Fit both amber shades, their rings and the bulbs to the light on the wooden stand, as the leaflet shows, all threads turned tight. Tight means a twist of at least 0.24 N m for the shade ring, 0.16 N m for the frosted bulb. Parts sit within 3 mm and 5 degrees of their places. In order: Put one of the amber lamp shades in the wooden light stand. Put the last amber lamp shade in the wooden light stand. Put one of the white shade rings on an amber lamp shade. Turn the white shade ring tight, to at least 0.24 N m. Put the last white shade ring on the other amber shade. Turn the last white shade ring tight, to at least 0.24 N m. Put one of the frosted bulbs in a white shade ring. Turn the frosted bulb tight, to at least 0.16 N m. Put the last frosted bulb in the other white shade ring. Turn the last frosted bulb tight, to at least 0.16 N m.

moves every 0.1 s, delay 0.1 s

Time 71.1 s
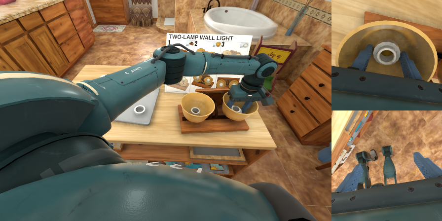C549 R584556266500600501580500440110e625516205 L576607347500600500400500495060e503545334 E538549

L497470500500491500500
L493463500500488500500e490480508
L486462502500485500500e482477512
L477468503500485500500
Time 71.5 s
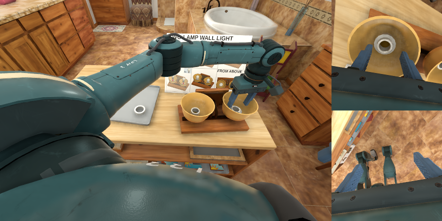C549 R584556266500600501580500440110e625516205 L573594347500600500402500480060e499537338 E538549

L467477504500484500500
L459483505500482500500
L450490507499478500500
L443496508499475500500
